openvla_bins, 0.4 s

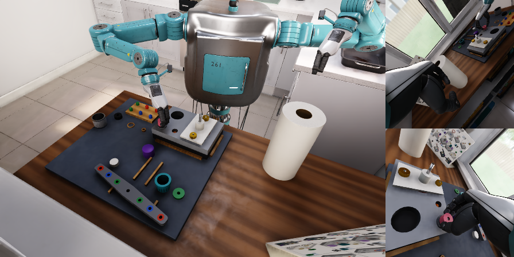R -112 -32 833, -1 75 67, 36 62 -69, 20, tips 15 28 124, 24 62 125, 7 65 125. L 418 -190 758, -2 73 69, 62 -53 58, 12, tips 17 -27 106, 18 -66 108, 7 -43 74. Base. Camera 650, 2 -73 -68

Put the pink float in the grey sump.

128 133 133 128 128 128 14 128 128 128 128 128 128 128 128 128 128 128 128 128 128 128 34 128 128 128 128 128 128 128 128 128 128 128 128
